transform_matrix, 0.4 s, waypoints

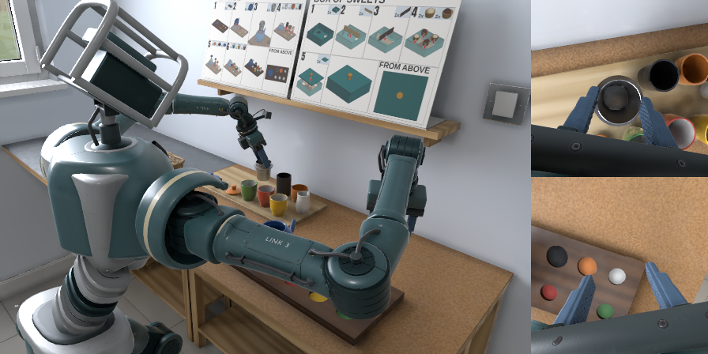R 419 -430 167, 23 13 -96, 48 -88 0, 65. L 624 139 119, 36 -19 -91, -42 -91 2, 52. Base. Camera -341 -761 631, 67 62 -40, 68 -73 1
right matrix: 0.846 0.482 0.229 0.419 0.464 -0.876 0.131 -0.430 0.264 -0.004 -0.965 0.167; gripper: 0.065
left matrix: 0.830 -0.423 0.365 0.624 -0.380 -0.906 -0.187 0.139 0.410 0.017 -0.912 0.119; gripper: 0.052
base: 0.000 0.000 0.000

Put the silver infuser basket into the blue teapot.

right matrix: 0.846 0.482 0.230 0.419 0.464 -0.876 0.130 -0.430 0.264 -0.004 -0.964 0.167
left matrix: 0.827 -0.428 0.365 0.568 -0.385 -0.904 -0.187 0.144 0.410 0.014 -0.912 0.168; gripper: 0.042
